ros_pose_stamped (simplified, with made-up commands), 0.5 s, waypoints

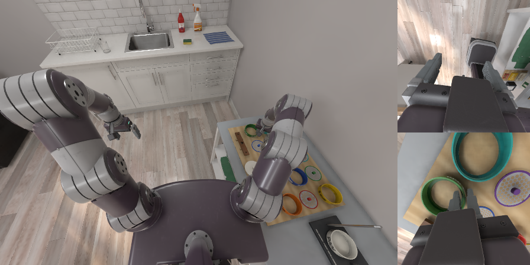R 496 -453 42, 18 -11 -98, -52 -85 0, 18. L 390 330 232, 0 0 -100, 0 -100 0, 94. Base. Camera 13 -5 803, 55 -3 -83, -6 -100 0
right_pose: {position: {x: 0.4962, y: -0.4533, z: 0.0424}, orientation: {x: 0.957, y: -0.271, z: 0.101, w: 0.027}}
right_gripper: {position: 0.0177}
left_pose: {position: {x: 0.3896, y: 0.3304, z: 0.2316}, orientation: {x: -1.000, y: 0.000, z: 0.001, w: 0.000}}
left_gripper: {position: 0.0940}
base: {forward: 0.0000, left: 0.0000, turn_left: 0.000}

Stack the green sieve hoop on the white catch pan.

right_pose: {position: {x: 0.4960, y: -0.4530, z: 0.0317}, orientation: {x: 0.957, y: -0.270, z: 0.101, w: 0.027}}
right_gripper: {position: 0.0000}
left_pose: {position: {x: 0.3895, y: 0.3302, z: 0.2316}, orientation: {x: -1.000, y: 0.000, z: 0.001, w: 0.000}}
